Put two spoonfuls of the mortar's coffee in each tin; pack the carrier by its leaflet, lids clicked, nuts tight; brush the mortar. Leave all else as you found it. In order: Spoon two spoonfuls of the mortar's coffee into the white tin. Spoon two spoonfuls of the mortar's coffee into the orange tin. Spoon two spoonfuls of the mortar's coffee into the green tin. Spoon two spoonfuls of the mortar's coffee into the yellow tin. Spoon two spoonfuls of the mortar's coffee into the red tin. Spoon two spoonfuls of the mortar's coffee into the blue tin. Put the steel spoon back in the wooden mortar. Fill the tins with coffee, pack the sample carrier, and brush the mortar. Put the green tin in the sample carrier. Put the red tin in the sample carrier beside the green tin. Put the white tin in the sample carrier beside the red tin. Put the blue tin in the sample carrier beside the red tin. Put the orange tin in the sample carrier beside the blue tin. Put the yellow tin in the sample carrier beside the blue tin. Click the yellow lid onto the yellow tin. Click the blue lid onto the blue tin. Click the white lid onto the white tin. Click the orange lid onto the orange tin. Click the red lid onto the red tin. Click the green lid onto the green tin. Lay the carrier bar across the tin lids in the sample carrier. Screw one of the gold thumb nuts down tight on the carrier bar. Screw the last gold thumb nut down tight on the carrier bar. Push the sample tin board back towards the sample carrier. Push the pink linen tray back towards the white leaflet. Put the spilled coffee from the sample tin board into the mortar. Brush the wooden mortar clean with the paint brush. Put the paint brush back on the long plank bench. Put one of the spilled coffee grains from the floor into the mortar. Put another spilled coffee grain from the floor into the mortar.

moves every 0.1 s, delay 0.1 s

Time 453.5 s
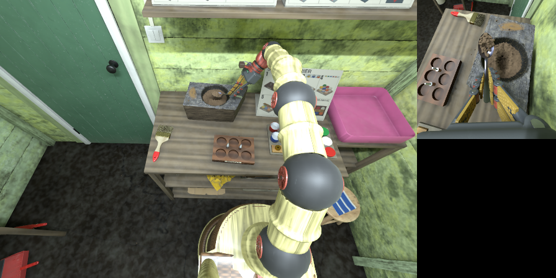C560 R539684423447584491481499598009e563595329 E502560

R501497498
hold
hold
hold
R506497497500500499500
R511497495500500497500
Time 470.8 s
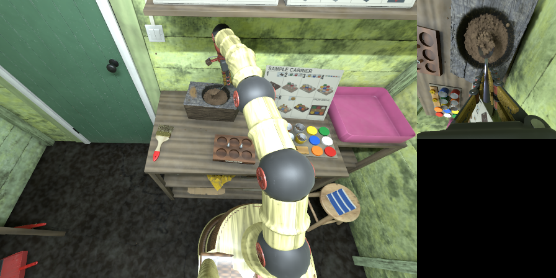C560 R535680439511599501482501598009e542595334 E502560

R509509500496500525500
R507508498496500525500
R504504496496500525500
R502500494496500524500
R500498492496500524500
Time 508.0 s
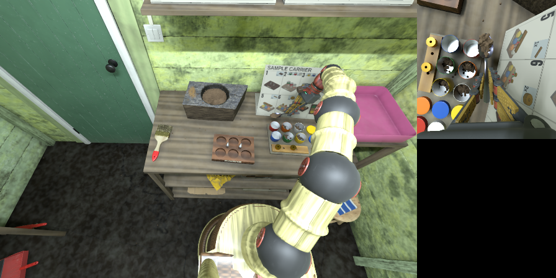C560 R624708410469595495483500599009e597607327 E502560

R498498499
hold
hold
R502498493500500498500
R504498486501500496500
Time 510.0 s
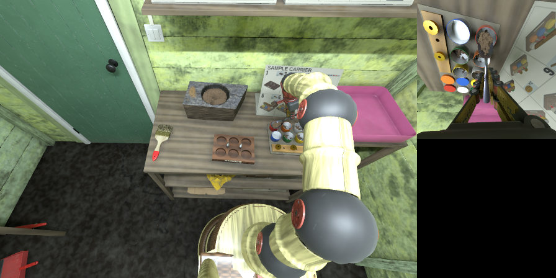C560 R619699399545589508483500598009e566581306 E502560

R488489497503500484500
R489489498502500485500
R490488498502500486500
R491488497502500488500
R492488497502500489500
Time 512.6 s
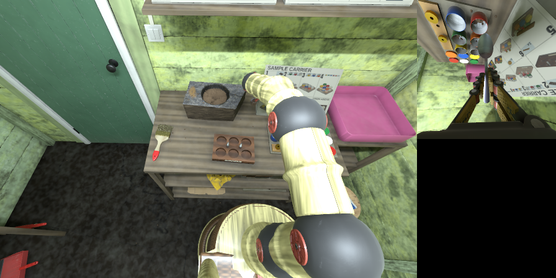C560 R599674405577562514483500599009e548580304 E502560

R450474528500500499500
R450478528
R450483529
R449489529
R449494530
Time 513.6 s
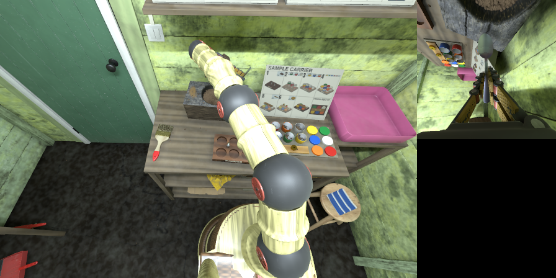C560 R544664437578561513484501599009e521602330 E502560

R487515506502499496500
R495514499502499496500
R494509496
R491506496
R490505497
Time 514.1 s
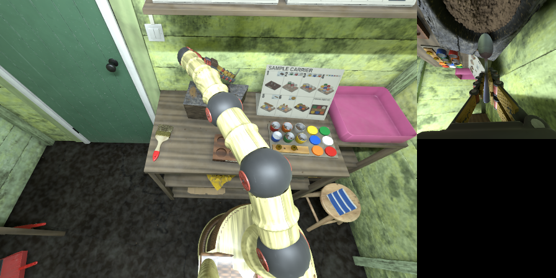C560 R536672439581556514483500599009e516610333 E502560

R491505497
R492505496
R491503496
R491503496
R494505497499500504500
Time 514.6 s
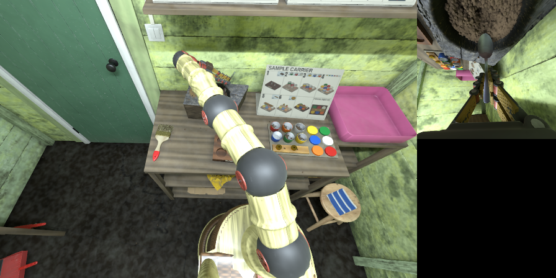C560 R531675438581556514483500599009e514612333 E502560

R499506498498500508500
R507508499497500516500
R513511500496500524500
R516512501496500529500
R514514501495500530500
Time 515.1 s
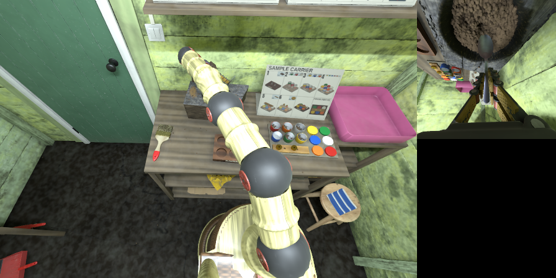C560 R532680438567573511483500598009e520607332 E502560

R506511500496500522500
R498506499498500513500
R495505498499500511500
R499506498498500516500
R507507498496500520500
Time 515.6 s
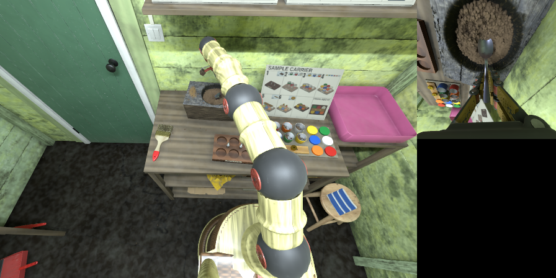C560 R532687439534594506483500598009e533600333 E502560

R512506500496500523500
R513502500496500526500
R512496500495500528500
R509492499495500529500
R506490497495500530500
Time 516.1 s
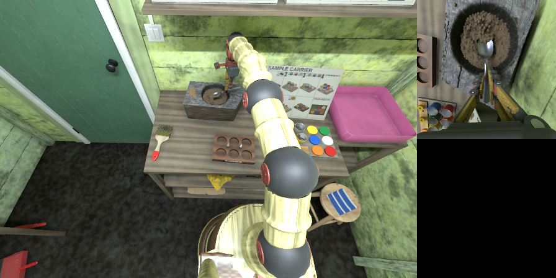C560 R537689439489599498483500598009e550601337 E502560

R503489494495500530500
R500486491495500530500
R499485487495500526500
R500487483496500519500
R503491478498500508500
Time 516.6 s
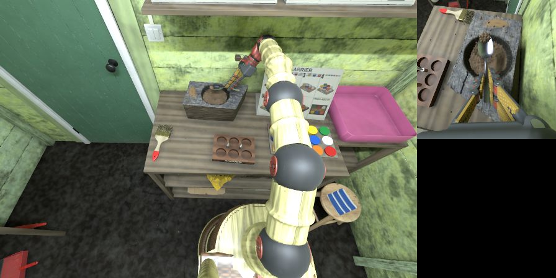C560 R536684435442581490483500599009e564605338 E502560

R506494472500500498500
R506495472501500493500
R505496477501500492500
R504498486501499494500
hold
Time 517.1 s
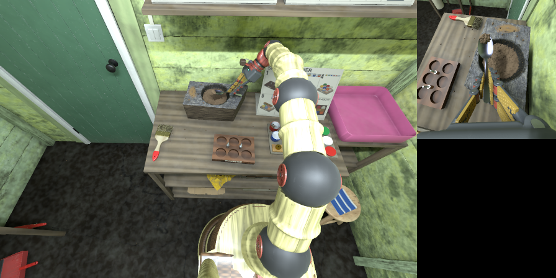C560 R539681425445583492484499599009e563593330 E502560

hold
hold
hold
hold
R501497498
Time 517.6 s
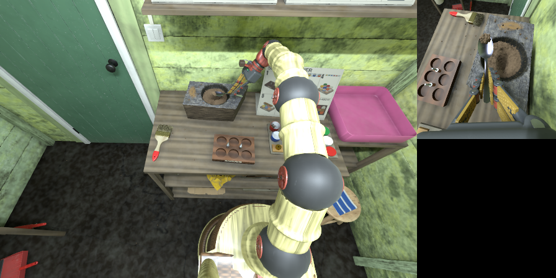C560 R539682423447584491483499598009e563591329 E502560

R501496498
hold
hold
hold
R505498497500500499500
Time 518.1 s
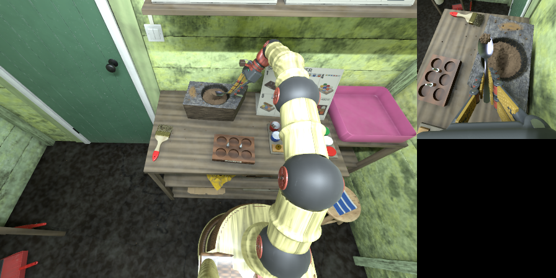C560 R539681423447584491483499598009e563591329 E502560

R511498495500500498500
R518497492500500496500
R521497491501500495500
R518497492501500495500
R513497494
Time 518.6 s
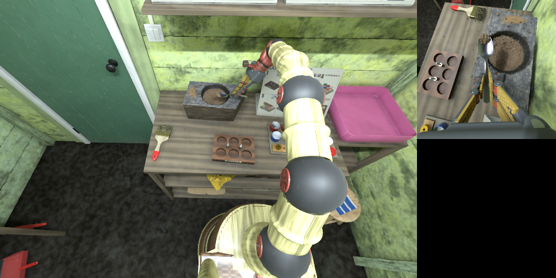C560 R546681421452587492483500599009e564588326 E502560

R507498497500500498500
hold
hold
R500498498
hold
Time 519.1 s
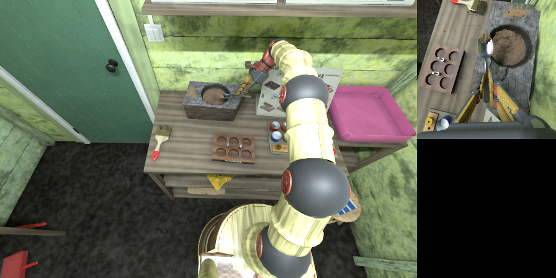C560 R549681420455589492483500599009e565587325 E502560

hold
R501499499
hold
R500499499
hold
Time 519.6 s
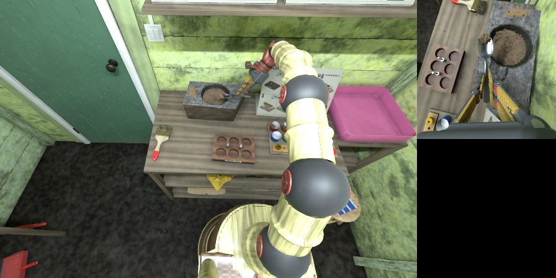C560 R549681420455589492483500599009e565587325 E502560

hold
hold
R497499506500500499500
R492499514500500497500
R486501522501500495500
R482501528502500495500
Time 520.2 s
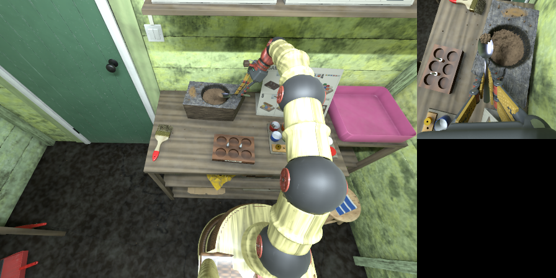C560 R547681424458590492483501598009e562591330 E502560

R481500530502500494500
R482500527502500492500
R486498518504501485500
R490495509505501478500
R491491503506500473500
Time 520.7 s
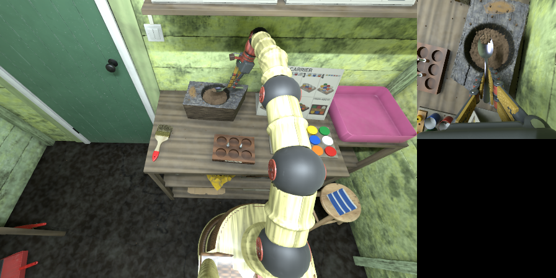C560 R538682437476597495483501599009e551595335 E502560

R492491500506500471500
R491490499506500471500
R490487498505500471500
R489484497505500471500
R488484496505500471500
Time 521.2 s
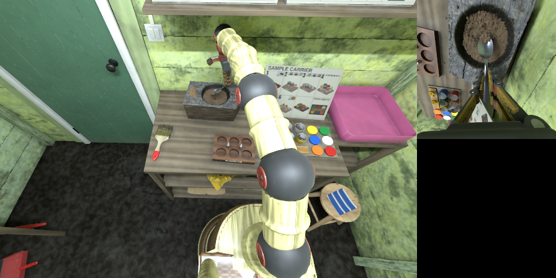C560 R534678439523597504483500599009e536593333 E502560

R488486495505499473500
R488487495504499476500
R490488495504500478500
R495489495504500479500
R514491494503500485500
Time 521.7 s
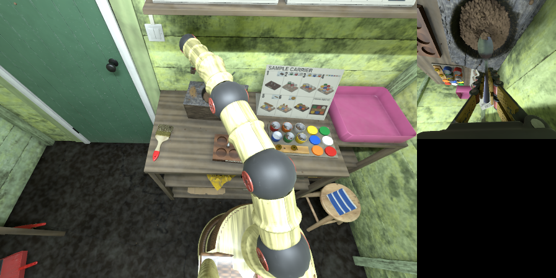C560 R527671438568573512483500599009e516601332 E502560

R533492494501500492500
R537496494501500494500
R525501495501500493500
R506505496
R493506497500500497500
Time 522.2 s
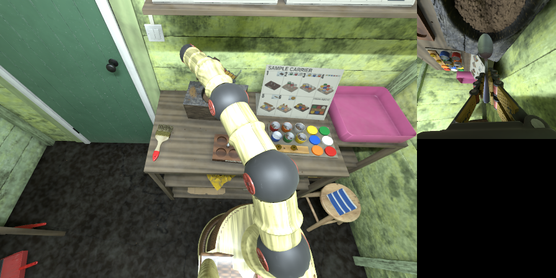C560 R538670436578560514483500599009e518599331 E502560

R489506496
R491505496
R492503496
R492503496
R491504496
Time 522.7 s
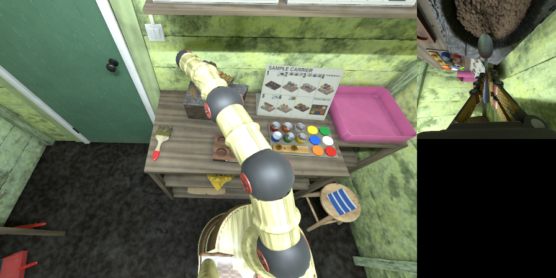C560 R533674435580559514483500598009e516602331 E502560

R492505497500500502500
R500507499499500510500
R509509500497500519500
R515510501496500526500
R516512500495500528500
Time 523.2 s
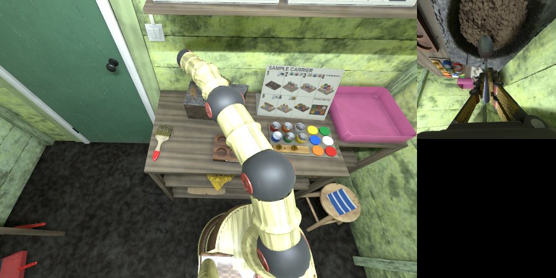C560 R533679435567573512483500598009e523597330 E502560

R512513501495500526500
R506512500496500522500
R498507499498500514500
R491500497
R489497496
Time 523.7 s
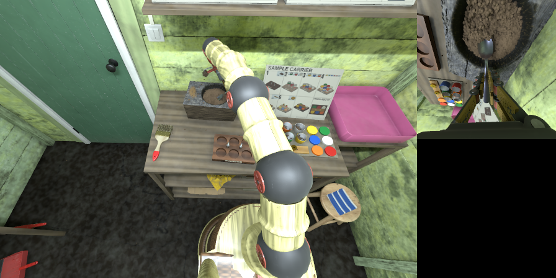C560 R535686435536593506483500599009e531592331 E502560

R491498496500500502500
R498504498498500511500
R506509499496500520500
R511509501496500524500
R511505502496501524500
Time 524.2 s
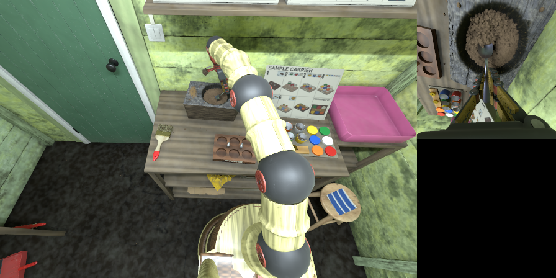C560 R534688435518598503483501598009e539591332 E502560

R510499504496501526500
R509495506496500528500
R508492504495500529500
R505491501495500529500
R502489498495500530500
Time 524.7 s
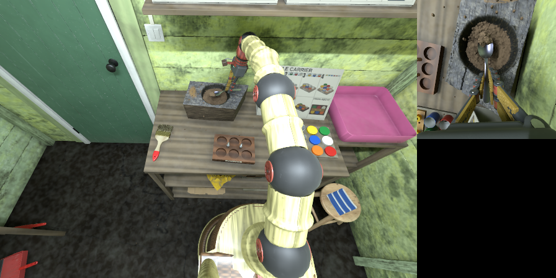C560 R537688437470595494483501599009e556598338 E502560

R500486494496500529500
R501486489497500522500
R503489484498500514500
R505492477499500504500
R506495473500500495500
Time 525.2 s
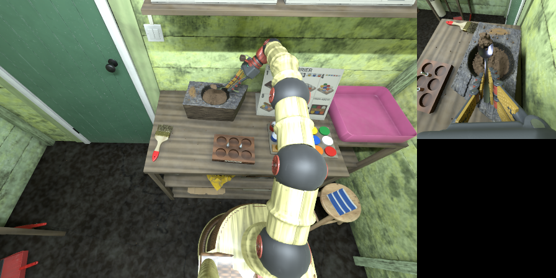C560 R537683432436577490483500599009e565599337 E502560

R506495475501500492500
R505496480501499493500
R503498490500499496500
R501499497
hold
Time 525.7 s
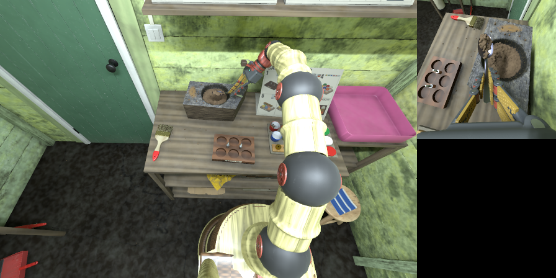C560 R539681424444583491483500599009e564589332 E502560

hold
R501497498
hold
R501498498
R504498497500500499500
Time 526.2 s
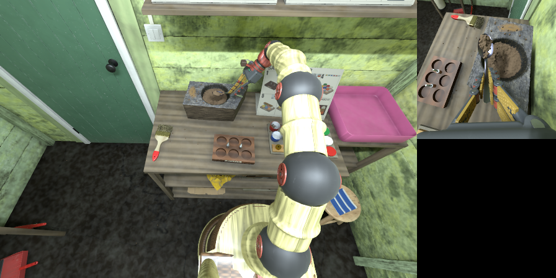C560 R539682423444583490483500599009e564589331 E502560

R509498496501500498500
R516497494501500496500
R521496491501500495500
R520496492501500496500
R515498493501500497500
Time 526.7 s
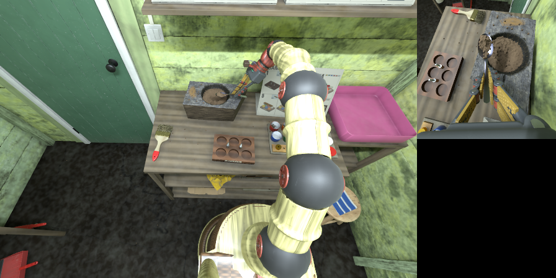C560 R546681421449586492483500599009e566585328 E502560

R508498497500500498500
R503498498
R500499499
hold
hold
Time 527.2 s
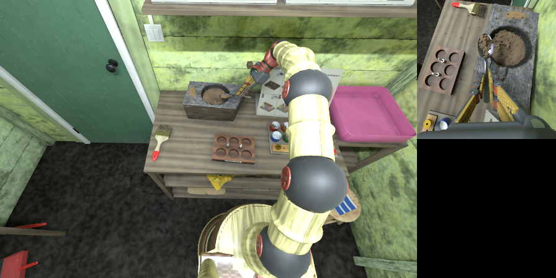C560 R549681420451587492483500599009e566585327 E502560

hold
R506499496500500499500
R515501493
R528503489501500498500
R541506485501500497500
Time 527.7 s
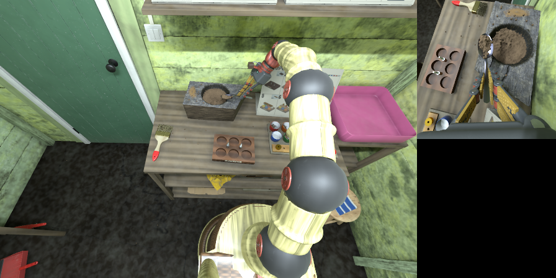C560 R552682419452588492483500599009e567584326 E502560

R551507481501500497500
R557511478500500496500
R559513478501500495500
R559515478501500495500
R557519478500500495500
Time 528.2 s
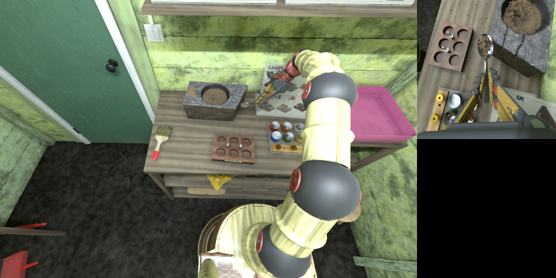C560 R579688409458590493483499599009e578582321 E502560

R556522479500500495500
R555525480501500495500
R553526480501500495500
R547524481500500496500
R540520484500500496500
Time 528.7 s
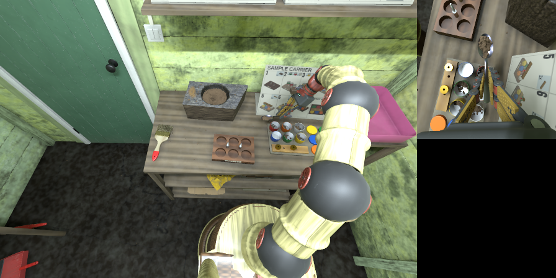C560 R612702397465594494483500599009e593588318 E502560

R528513490
R516507494501500497500
R506501497
Re501511501
hold
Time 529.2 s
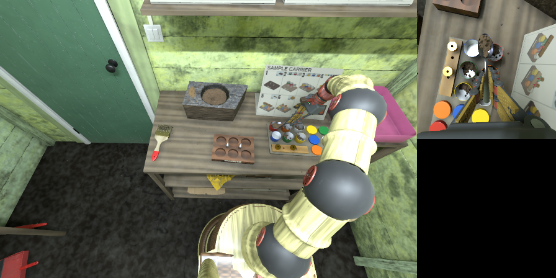C560 R623708392469595495483500599009e596590317 E502560

hold
hold
hold
hold
R498498500
hold
